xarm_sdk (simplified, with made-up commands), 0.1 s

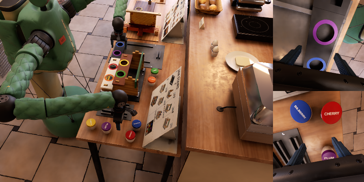R 671 -545 74, 0 0 -100, 0 -100 0, 75. L 503 161 42, 0 0 -100, -100 0 0, 95. Base. Camera 863 -1237 1150, -10 65 -75, 98 17 2
right.set_servo_cartesian([670.8, -545.3, 74.2, 179.9, 0.2, 0.0])
right.set_gripper_position(582)
left.set_servo_cartesian([503.1, 161.4, 42.2, -179.9, 0.0, -89.9])
left.set_gripper_position(735)
base.move(0.0, 0.0, 0.0)

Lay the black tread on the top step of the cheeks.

right.set_servo_cartesian([671.0, -545.2, 74.1, 179.8, 0.2, 0.0])
left.set_servo_cartesian([502.8, 161.0, 24.1, -179.8, -0.1, -89.8])
base.move(0.0, 0.1, 0.0)
